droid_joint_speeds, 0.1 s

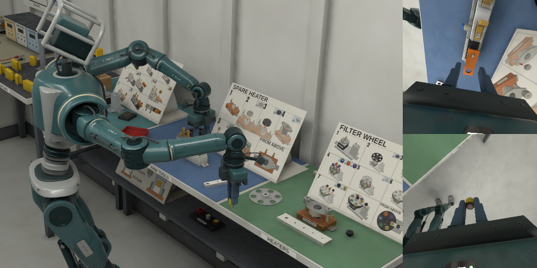R joints 90 75 -82 64 -93 98 -11, 438 -599 172, 0 0 -100, 1 -100 0, 20. L joints 109 -6 -133 60 -47 64 159, 539 -28 108, 1 -3 -100, 94 35 0, 40. Torso joints 444. Base. Camera -252 -2197 1193, 31 85 -42, 94 -34 1

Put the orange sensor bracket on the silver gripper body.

[0.00, -0.01, 0.00, -0.01, 0.00, 0.00, 0.00, 1.00, 0.14, 0.03, 0.08, -0.01, 0.05, 0.16, -0.03, 0.63, 0.000, 0.000, 0.000, 0.00]
